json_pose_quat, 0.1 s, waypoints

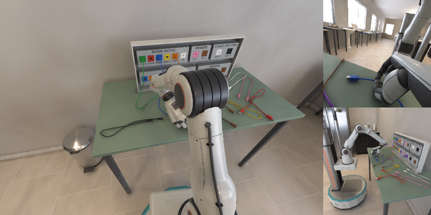R 458 -66 7, -12 -50 -86, -95 -19 24, 0, tips 25 59 155, 27 76 157, 10 64 89, -15 61 80, -31 59 73. Base. Camera 23 149 583, 71 -7 -70, -10 -100 0
{"arm": {"position": [0.458, -0.066, 0.007], "rotation": [0.245, 0.762, -0.588, 0.112], "gripper": 0.000, "thumb": [0.025, 0.059, 0.155], "index": [0.027, 0.076, 0.157], "middle": [0.010, 0.064, 0.089], "ring": [-0.015, 0.061, 0.080], "little": [-0.031, 0.059, 0.073]}, "base": [0.000, 0.000, 0.000]}

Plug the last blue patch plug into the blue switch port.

{"arm": {"position": [0.458, -0.066, 0.008], "rotation": [0.226, 0.761, -0.594, 0.126], "thumb": [0.026, 0.059, 0.149], "index": [0.028, 0.075, 0.151], "middle": [0.009, 0.064, 0.097], "ring": [-0.014, 0.059, 0.085], "little": [-0.030, 0.057, 0.077]}}
